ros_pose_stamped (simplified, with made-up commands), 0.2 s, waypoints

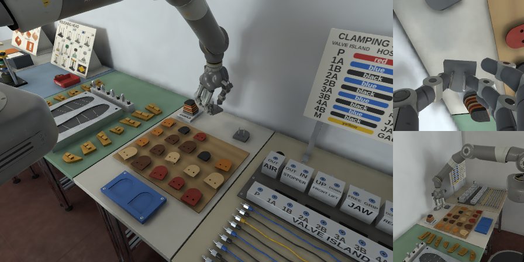R 804 -123 921, 19 1 -98, -82 55 -15, 22, tips 0 -25 177, 30 42 178, 0 20 180, -30 42 178. Base. Camera -42 -445 1451, 72 35 -60, 44 -90 1
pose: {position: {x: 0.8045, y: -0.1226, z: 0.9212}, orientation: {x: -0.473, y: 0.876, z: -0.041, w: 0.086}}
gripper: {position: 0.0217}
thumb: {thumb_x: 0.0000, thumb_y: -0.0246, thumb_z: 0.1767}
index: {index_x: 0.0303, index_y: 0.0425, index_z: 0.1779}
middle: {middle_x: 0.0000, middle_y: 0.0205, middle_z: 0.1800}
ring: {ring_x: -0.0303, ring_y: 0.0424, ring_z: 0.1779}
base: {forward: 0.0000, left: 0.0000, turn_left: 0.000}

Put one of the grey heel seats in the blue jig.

pose: {position: {x: 0.7643, y: -0.1089, z: 0.9312}, orientation: {x: -0.416, y: 0.905, z: -0.031, w: 0.079}}
gripper: {position: 0.0076}
thumb: {thumb_x: 0.0000, thumb_y: -0.0120, thumb_z: 0.1729}
index: {index_x: 0.0303, index_y: 0.0428, index_z: 0.1780}
middle: {middle_x: 0.0000, middle_y: 0.0015, middle_z: 0.1727}
ring: {ring_x: -0.0303, ring_y: 0.0428, ring_z: 0.1780}
base: {forward: 0.0002, left: 0.0000, turn_left: -0.001}
